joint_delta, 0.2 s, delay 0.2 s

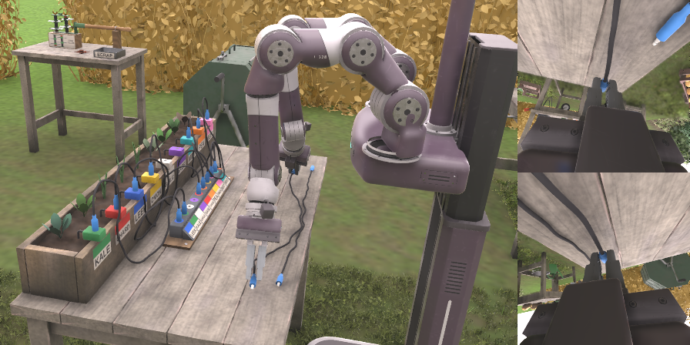R joints -14 53 28 111 -93 36 28, 323 -258 52, 1 -60 -80, 99 -9 8, 12. L joints 16 42 39 104 -108 34 11, 321 387 65, -5 54 -84, -99 -12 -2, 12. Torso joints 775. Base. Camera 151 1338 716, 16 -91 -39, -98 -20 5

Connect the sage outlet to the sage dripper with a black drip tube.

R542402474532521422519495 L467440394575702374434495 B500500500
